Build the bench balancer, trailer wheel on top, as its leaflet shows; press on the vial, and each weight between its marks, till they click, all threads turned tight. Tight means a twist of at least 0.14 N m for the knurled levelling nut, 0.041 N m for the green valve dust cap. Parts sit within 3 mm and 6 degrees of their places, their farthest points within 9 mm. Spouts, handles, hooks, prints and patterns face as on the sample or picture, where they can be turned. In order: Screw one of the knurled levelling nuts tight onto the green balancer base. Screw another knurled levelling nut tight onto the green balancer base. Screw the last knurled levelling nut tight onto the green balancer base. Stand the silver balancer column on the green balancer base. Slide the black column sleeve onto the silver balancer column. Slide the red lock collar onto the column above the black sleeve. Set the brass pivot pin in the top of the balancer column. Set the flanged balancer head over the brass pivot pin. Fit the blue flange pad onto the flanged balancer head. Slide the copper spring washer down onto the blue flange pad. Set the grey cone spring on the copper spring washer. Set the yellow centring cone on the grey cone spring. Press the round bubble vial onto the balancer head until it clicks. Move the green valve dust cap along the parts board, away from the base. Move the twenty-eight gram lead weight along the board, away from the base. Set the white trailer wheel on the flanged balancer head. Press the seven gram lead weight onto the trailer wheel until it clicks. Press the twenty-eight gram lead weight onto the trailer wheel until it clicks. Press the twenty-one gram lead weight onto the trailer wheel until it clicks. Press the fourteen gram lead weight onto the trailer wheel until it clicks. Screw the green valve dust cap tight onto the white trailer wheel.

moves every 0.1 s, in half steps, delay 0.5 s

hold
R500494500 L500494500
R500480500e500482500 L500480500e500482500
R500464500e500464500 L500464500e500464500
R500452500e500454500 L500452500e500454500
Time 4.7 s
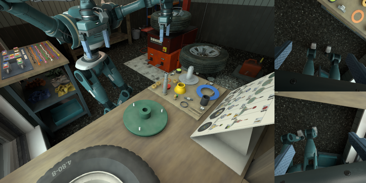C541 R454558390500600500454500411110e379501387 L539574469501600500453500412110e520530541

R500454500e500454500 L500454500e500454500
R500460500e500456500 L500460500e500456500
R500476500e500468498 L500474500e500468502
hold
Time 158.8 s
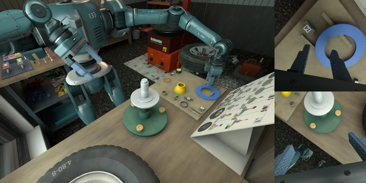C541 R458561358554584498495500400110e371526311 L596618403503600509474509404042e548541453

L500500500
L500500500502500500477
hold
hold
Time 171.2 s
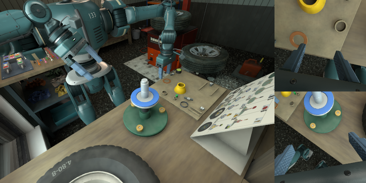C541 R458561358554584498495500400110e371526311 L534609413500600500426500433068e541538488

hold
hold
hold
hold
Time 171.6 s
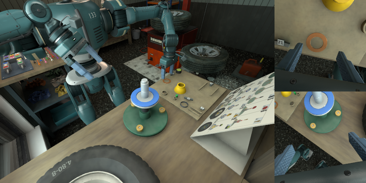C541 R458561358554584498495500400110e371526311 L540618425500600500426500433070e537540497

L499500496
hold
hold
hold
L500518502
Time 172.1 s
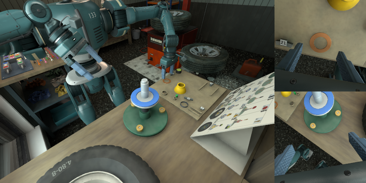C541 R458561358554584498495500400110e371526311 L541618425500600500426500433070e537540497

L500534502
L500540502
L500536500500500498500
L500532500
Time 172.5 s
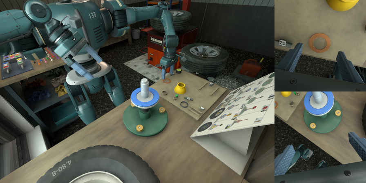C541 R458561358554584498495500400110e371526311 L540618425500600500426500433070e537540496

L500524502
L500512502
L500504500
hold
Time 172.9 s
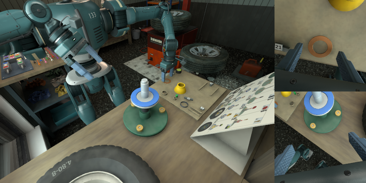C541 R458561358554584498495500400110e371526311 L541625425500600500426500433070e538541494

L500502500500500500480
hold
hold
hold
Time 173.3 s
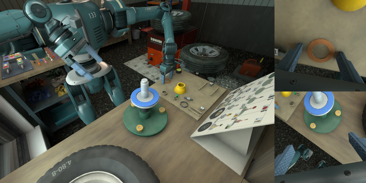C541 R458561358554584498495500400110e371526311 L541628425501600500426500433070e539541493

hold
hold
hold
hold
hold
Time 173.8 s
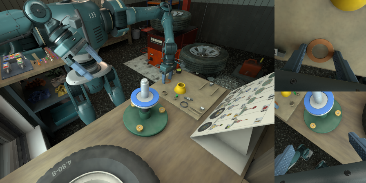C541 R458561358554584498495500400110e371526311 L541628425501600500426500433054e539541493

hold
L497478496
L494454489
L483434464
L471428442
Re500500500 L463428427e528478440
L458430424e530472430
L460428424e527468424
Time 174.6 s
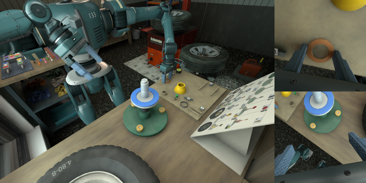C541 R458561358554584498495500400110e371526311 L540626424501600500426500433053e538541494

L458428422
L460428422
L460428422
L458430424
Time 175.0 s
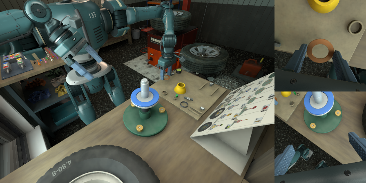C541 R458561358554584498495500400110e371526311 L534611413501600500426501433053e543537483

L458428422
L458428422e492456412
L460430422e485452413
L460430422
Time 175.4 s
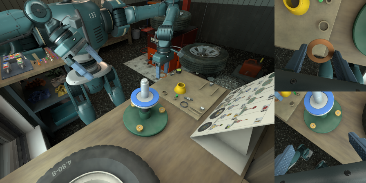C541 R458561358554584498495500400110e371526311 L526598399501600500426501433053e547532470

L460434422
L455450417
L454470413
L460488424
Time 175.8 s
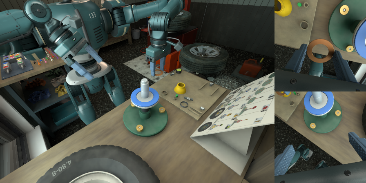C541 R458561358554584498495500400110e371526311 L517581381501600500426501433053e546521447

L469498442
L484502468
hold
hold
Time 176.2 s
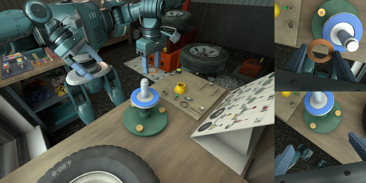C541 R458561358554584498495500400110e371526311 L509569366501600500426501433053e541515434

hold
hold
L500518502e500498502
L500532502e505508503
